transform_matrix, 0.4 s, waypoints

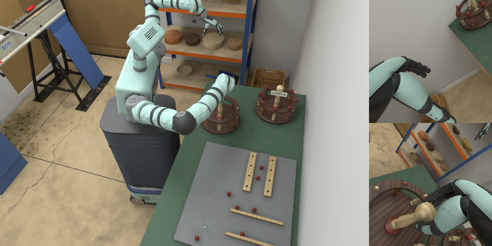R 458 -56 1044, 1 -1 -100, -4 100 -1, 30, tips 13 18 104, 20 61 106, 5 61 105. L 402 370 1147, 0 0 -100, -100 0 0, 81, tips 13 10 103, 18 -89 104, 3 -90 105. Base. Camera 452 -1070 2014, -12 65 -75, 99 10 -8
right matrix: -0.999 -0.036 0.011 0.458 -0.036 0.999 -0.010 -0.056 -0.011 -0.010 -1.000 1.044; gripper: 0.030; thumb: 0.013 0.018 0.104; index: 0.020 0.061 0.106; middle: 0.005 0.061 0.105
left matrix: -0.003 -1.000 0.001 0.402 -1.000 0.003 0.000 0.370 0.000 -0.001 -1.000 1.147; gripper: 0.081; thumb: 0.013 0.010 0.103; index: 0.018 -0.089 0.104; middle: 0.003 -0.090 0.105
base: 0.000 0.000 0.000

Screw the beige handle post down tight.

right matrix: -0.999 0.035 0.008 0.457 0.035 0.999 -0.011 -0.055 -0.008 -0.011 -1.000 1.042; gripper: 0.011; thumb: 0.017 0.055 0.088; index: 0.018 0.041 0.100; middle: 0.004 0.043 0.098
left matrix: 0.000 -1.000 0.000 0.401 -1.000 0.000 0.001 0.370 -0.001 0.000 -1.000 1.147
